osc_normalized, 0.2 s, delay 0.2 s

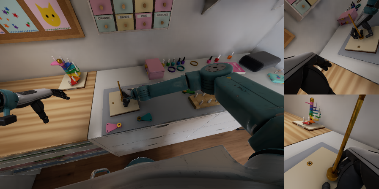R 500 34 22, -5 45 -89, 98 18 4, 27, tips 18 17 107, 17 74 108, 6 43 72. L 415 304 171, 0 0 -100, -91 42 0, 96, tips 15 12 123, 21 -106 124, 4 -106 125. Base. Head -12 52. Camera 130 -16 538, 60 -13 -79, -21 -98 0

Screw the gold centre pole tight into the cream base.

[0.008, -0.004, 0.009, 0.009, -0.010, 0.414, 0.42, -0.002, 0.006, -0.005, 0.000, 0.000, 0.000, 0.001, 0.000, 0.007, 0.000, 0.000, 0.000, 0.000, 0.000, 0.000, -1.00, 0.000, 0.000, 0.000, 0.000, 0.000, 0.000, 0.000, 0.000, 0.000, 0.000, 0.000, 0.000, 0.000, 0.000]
